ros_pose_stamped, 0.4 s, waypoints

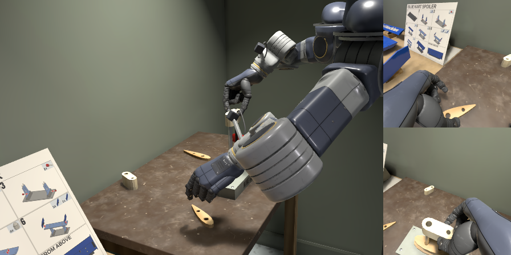R 373 -119 227, 11 39 -92, 96 -27 0, 12, tips 15 26 124, 15 62 125, 7 43 69, -10 40 61, -21 38 55. L 424 135 83, 32 -39 -86, -78 -63 0, 37, tips 15 -11 124, 15 -82 125, 7 -43 74, -10 -40 66, -21 -39 60. Base. Camera 242 918 509, 24 -92 -30, -97 -23 -6
right_pose: {position: {x: 0.3729, y: -0.1185, z: 0.2266}, orientation: {x: -0.781, y: -0.589, z: -0.163, w: 0.125}}
right_gripper: {position: 0.0121}
right_thumb: {thumb_x: 0.0151, thumb_y: 0.0257, thumb_z: 0.1239}
right_index: {index_x: 0.0153, index_y: 0.0622, index_z: 0.1253}
right_middle: {middle_x: 0.0067, middle_y: 0.0435, middle_z: 0.0686}
right_ring: {ring_x: -0.0097, ring_y: 0.0400, ring_z: 0.0614}
right_little: {little_x: -0.0205, little_y: 0.0385, little_z: 0.0547}
left_pose: {position: {x: 0.4237, y: 0.1349, z: 0.0831}, orientation: {x: 0.872, y: -0.415, z: 0.236, w: 0.111}}
left_gripper: {position: 0.0370}
left_thumb: {thumb_x: 0.0148, thumb_y: -0.0109, thumb_z: 0.1243}
left_index: {index_x: 0.0147, index_y: -0.0825, index_z: 0.1252}
left_middle: {middle_x: 0.0066, middle_y: -0.0432, middle_z: 0.0741}
left_ring: {ring_x: -0.0097, ring_y: -0.0399, ring_z: 0.0656}
left_little: {little_x: -0.0212, little_y: -0.0391, little_z: 0.0596}
base: {forward: 0.0000, left: 0.0000, turn_left: 0.000}

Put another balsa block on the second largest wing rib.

right_pose: {position: {x: 0.3721, y: -0.1185, z: 0.1730}, orientation: {x: -0.781, y: -0.589, z: -0.163, w: 0.126}}
right_gripper: {position: 0.0000}
right_thumb: {thumb_x: 0.0170, thumb_y: 0.0426, thumb_z: 0.1194}
right_index: {index_x: 0.0186, index_y: 0.0459, index_z: 0.1191}
right_middle: {middle_x: 0.0066, middle_y: 0.0435, middle_z: 0.0686}
right_ring: {ring_x: -0.0099, ring_y: 0.0402, ring_z: 0.0614}
right_little: {little_x: -0.0200, little_y: 0.0381, little_z: 0.0551}
left_pose: {position: {x: 0.4236, y: 0.1348, z: 0.0832}, orientation: {x: 0.872, y: -0.415, z: 0.236, w: 0.111}}
left_gripper: {position: 0.0371}
left_thumb: {thumb_x: 0.0145, thumb_y: -0.0108, thumb_z: 0.1243}
left_index: {index_x: 0.0147, index_y: -0.0826, index_z: 0.1252}
left_middle: {middle_x: 0.0066, middle_y: -0.0432, middle_z: 0.0742}
left_ring: {ring_x: -0.0097, ring_y: -0.0399, ring_z: 0.0657}
left_little: {little_x: -0.0210, little_y: -0.0391, little_z: 0.0597}
base: {forward: -0.0001, left: 0.0000, turn_left: 0.000}
